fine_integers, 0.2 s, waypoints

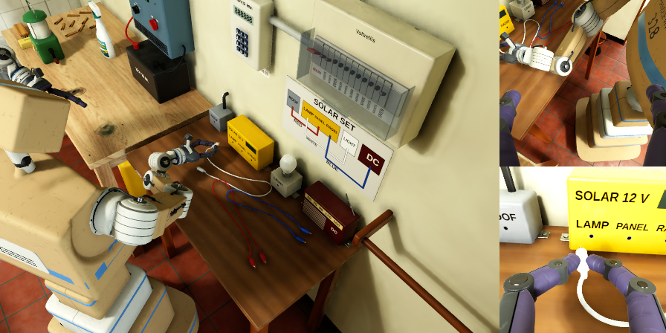R 598 -185 59, 85 -45 -28, -47 -88 -1, 4, tips 0 -10 144, 0 10 145. L 293 152 347, -9 -80 -59, -99 2 12, 126, tips 0 75 146, 0 -74 147. Base. Camera -344 -720 1140, 62 25 -75, 38 -93 0
59795,-18513,5928,22344,-5664,16831,429,0,-1046,14429,0,1043,14516,29341,15240,34719,16576,-15921,7065,12610,0,7457,14601,0,-7409,14652,0,0,0

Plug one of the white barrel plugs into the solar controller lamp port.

60915,-19094,4880,21633,-6566,16364,0,0,2139,12333,0,-3458,11018,29319,15179,34729,16574,-15935,7068,12610,0,7457,14601,0,-7409,14652,2,6,3
